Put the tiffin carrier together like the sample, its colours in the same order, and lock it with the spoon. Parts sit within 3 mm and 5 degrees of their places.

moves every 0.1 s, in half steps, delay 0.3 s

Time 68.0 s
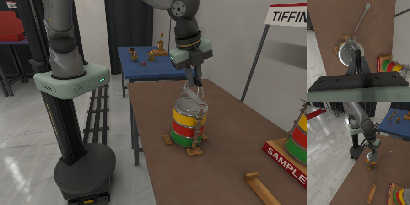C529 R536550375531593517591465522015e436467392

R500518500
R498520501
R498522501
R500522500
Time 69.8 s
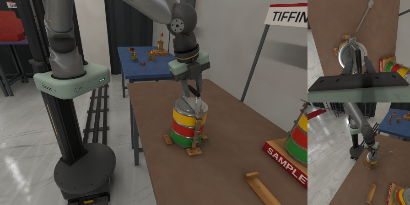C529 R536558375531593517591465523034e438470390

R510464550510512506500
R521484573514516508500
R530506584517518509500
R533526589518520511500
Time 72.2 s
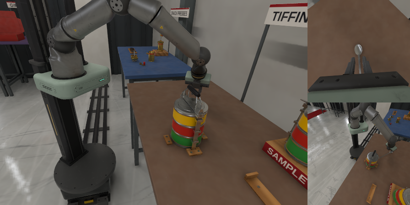C529 R559590442515591539593500464022e473490412

R500548500
R500544500
R500534500
R500522500
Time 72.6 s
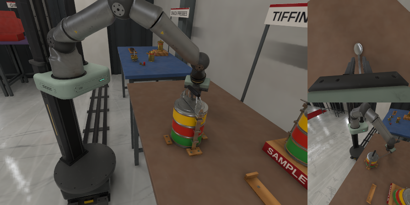C529 R559597442515591539593500464022e475494411

R499510498
R500504500
hold
hold
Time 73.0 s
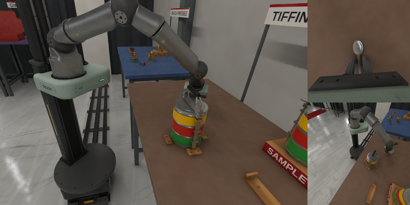C529 R559605442515591539593500465022e477499411

R500500500500500500478
hold
hold
hold
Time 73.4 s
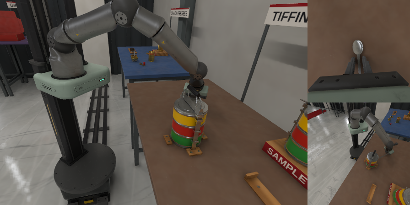C529 R559605442515591539593500465017e477499411

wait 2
R499492498
R499480498500502500500
R499462491500508500500
R498448485501514502500
R495436475501520502500
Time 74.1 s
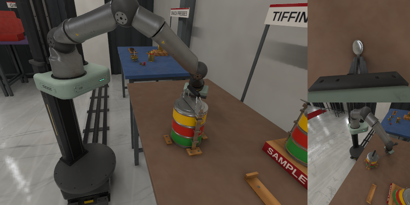C529 R559605442515591539593500465007e476499411

R494430466501528502500
R495432459501534502500
R496440456501536502500
R495450452501536502500
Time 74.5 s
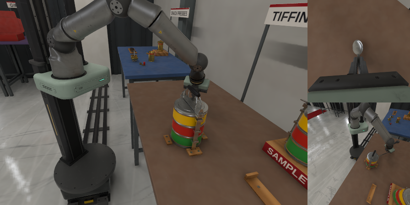C529 R558594438519591538589500455007e472490410

R494454450500538500500
R494456450500538500500
R494456450501536502500
R495456447501536502500
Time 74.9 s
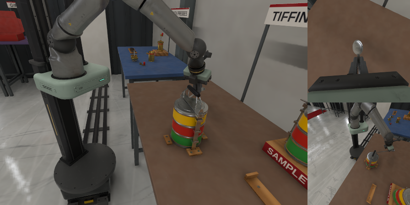C529 R557580428527591532574502433007e465478411

R497456446501538502500
R496456445501538502500
R495456443500536500500
R495456443500536500500
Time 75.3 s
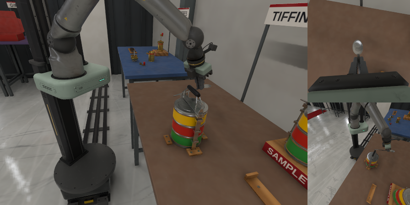C529 R556571417535591523551502414007e458470413

R496456440501538502500
R497458439501538502500
R496460437500536500500
R495462436500536500500
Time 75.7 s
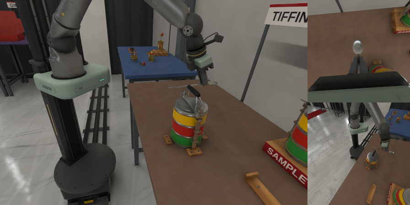C529 R555561404540591513524503403007e454464416

R495468436500538500500
R496478433502538499500
R496486433502536499500
R497492430500536500500
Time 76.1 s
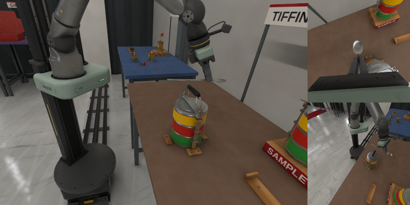C529 R553551390541591502496504400007e452461419

R497498430501538502500
R496500429502538499500
R498500428502538499500
R498500428500536500500
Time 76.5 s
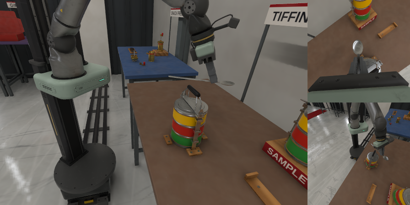C529 R553548375541591491467505406007e453462419

R498500428500536500500
R496500424499538498500
R496502421499538498500
R498502420502536499500
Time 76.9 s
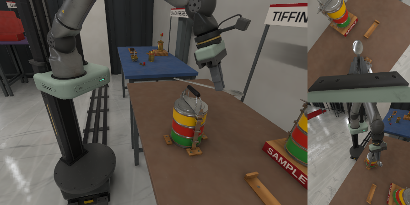C529 R552548357536591480438506421007e459468417

R498504420502536499500
R496514421499536498500
R498524425499536498500
R499540429500534500500
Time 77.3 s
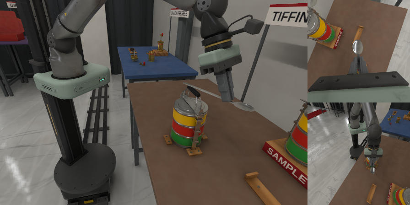C529 R551548342530591472421507440007e464475413

R499556434500528500500
R499560450499520498500
R499554466499514498500
R501538481499508498500
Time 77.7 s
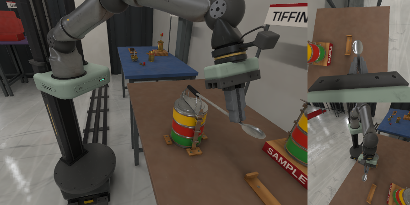C529 R550555323520591464406508466007e471497402

R499524491500504500500
R498508497
hold
hold
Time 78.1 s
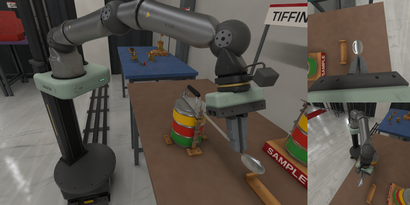C529 R550565316518591462403508475007e472505398

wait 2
R501500502
R500500504
R499500510502502499500
R495500515
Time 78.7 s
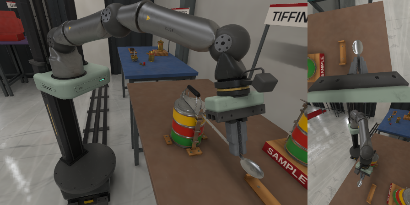C529 R550566316517591462403508476007e472506398

R496500516
R495500519
R495500519
R496498516
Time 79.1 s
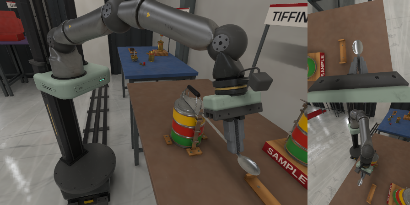C529 R549567319517591463403509477007e472502401

R498500513
R498502508
hold
R500498500
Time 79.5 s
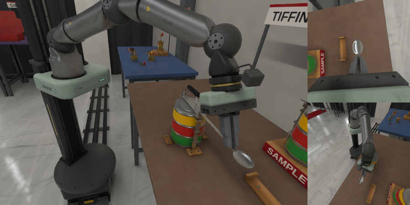C529 R548566322517591463403509477007e472497404

hold
hold
hold
R498500508501500502500
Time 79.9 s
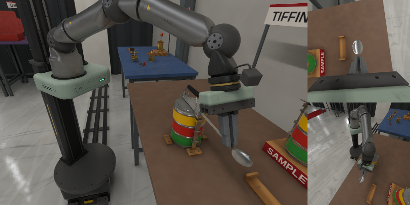C529 R548567323517591463403509477007e472496405

R496500516
R494500529499500503500
R489500541498500504500
R488500551499500505500e506464550
R486500559500500507500
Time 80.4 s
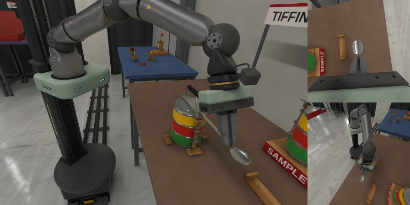C529 R548567325517591463403508477007e472495406

R485500562
R486498559499500505500
R485500555499500505500
R489502548500500504500
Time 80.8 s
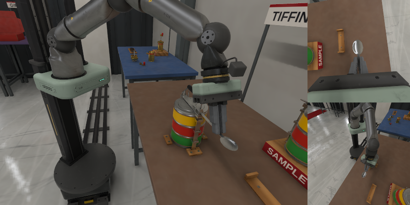C529 R545567336513592462403504476007e473487416

R490498538
R494500529499500503500
R495500519
R497500511
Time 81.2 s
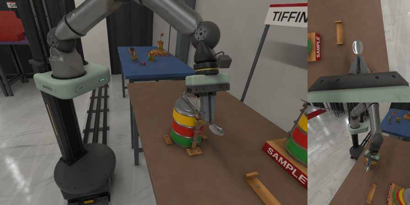C529 R542567349510592462403501476007e472479427

R499500505
hold
hold
hold
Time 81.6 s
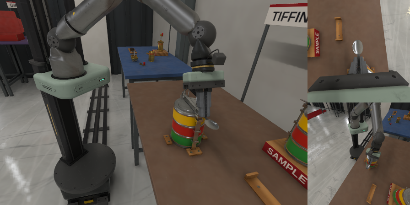C529 R541566352509592461403500476007e472478430

hold
R500500500500500500540
hold
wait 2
R501500497
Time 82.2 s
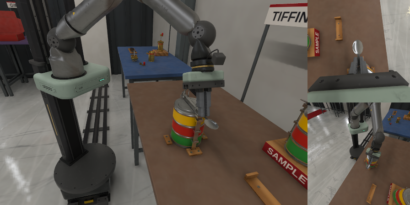C529 R541567353509592461403500476015e472478430

R502500492
R505502481
R506504471
R509506467
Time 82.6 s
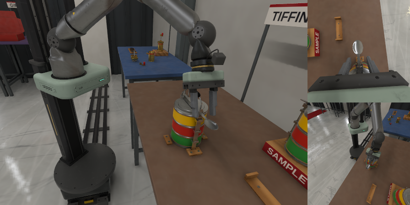C529 R541567352509592461403500476047e472478429

R510504469499500498500
R507504475
R504502486
R501502495
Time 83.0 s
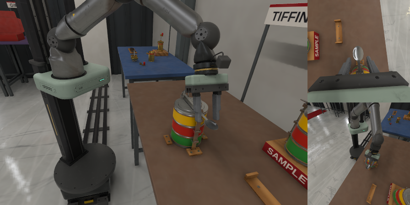C529 R542567347509592461403500476047e473481425

R501500497
hold
hold
R500500500500500500460
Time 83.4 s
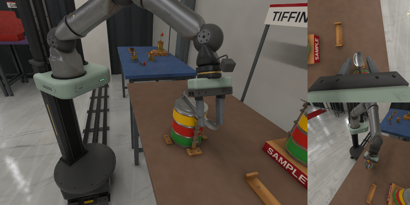C529 R543568343510591461403500476047e474483423

R500500500500500500460
R500500500500500500465
hold
hold
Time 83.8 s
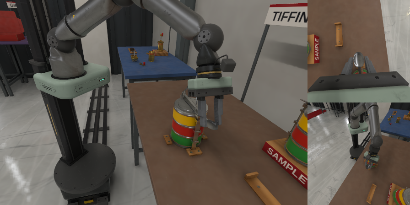C529 R543568343510591461403500476033e474483423

R499500503
R498500508
R496500514
R496500516
R495500519
R495500519
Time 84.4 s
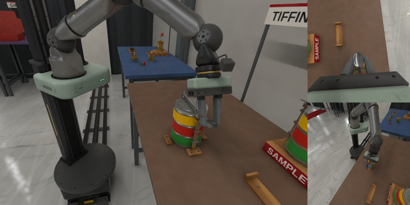C529 R543568345510591461403500476032e473482424

R496500514
R500502507
hold
R499502503500500500516
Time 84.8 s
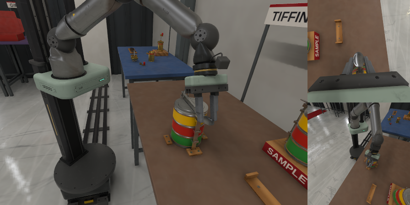C529 R542568348510591461403500476032e473480426

hold
hold
hold
hold
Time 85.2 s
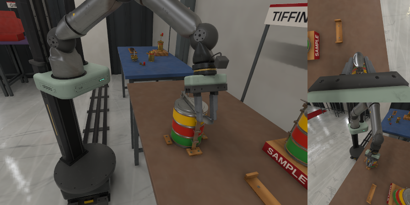C529 R542568349510591460403500476047e473480427

hold
R500490500
R499478498
R497462495
R493448488500500500532
R488434479
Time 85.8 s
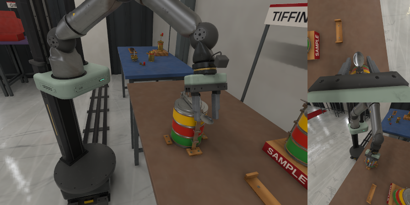C529 R542567349510591461403500476048e473480427

R483424471
R478426466
R479436468
R485454474
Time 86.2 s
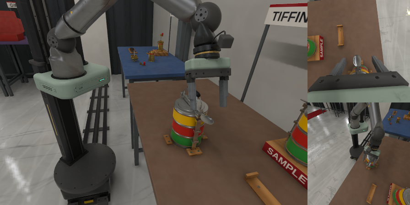C529 R540554346510591461403500476080e469475426

R491472484
R496488493
hold
hold
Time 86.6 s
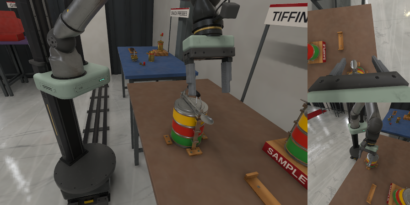C529 R536541339510591461403500476080e465471423

hold
hold
hold
hold
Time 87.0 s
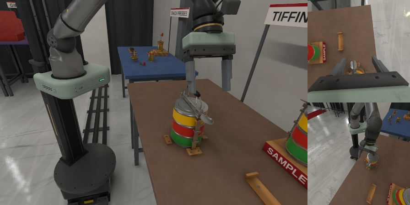C529 R536540339510591461403500476080e464471423

hold
hold
hold
hold
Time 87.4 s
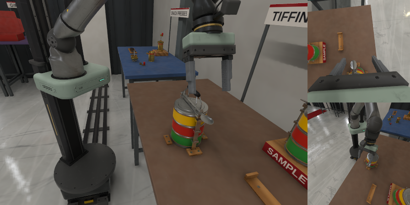C529 R536540339510591461403500476080e464471423

done
